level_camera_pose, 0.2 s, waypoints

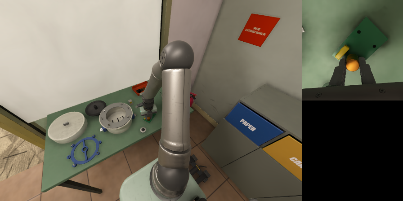R -18 696 473, 0 100 0, 96 0 27, 24. Base. Camera 723, 0 73 68, 100 0 0
R495674368500600500596500527024 B500500500

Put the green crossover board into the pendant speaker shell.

R495671368500600500597500526000
